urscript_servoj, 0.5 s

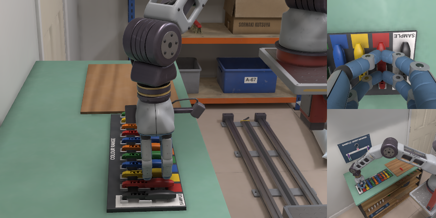R joints -47 58 71 2 53 -43, 733 511 47, -4 0 -100, 1 100 0, 0, tips 19 -5 147, 18 6 146, -18 7 146, -18 -5 146. Torso joints 433. Base. Camera 798 1325 511, -8 -92 -38, -100 8 2
servoj([-0.8246, 1.0094, 1.2461, 0.0378, 0.9199, -0.7573])
rq_move(255)
set_thumb([0.019, -0.005, 0.147])
set_index([0.018, 0.006, 0.146])
set_middle([-0.018, 0.007, 0.146])
set_ring([-0.018, -0.005, 0.146])
set_torso([0.433])
set_base([0.000, 0.000, 0.0000])

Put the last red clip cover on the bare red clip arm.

servoj([-0.8183, 0.9820, 1.2779, 0.0356, 0.9131, -0.7613])
set_thumb([0.019, -0.005, 0.145])
set_index([0.018, 0.004, 0.144])
set_middle([-0.018, 0.005, 0.144])
set_ring([-0.018, -0.005, 0.144])
set_base([0.000, 0.000, 0.0001])
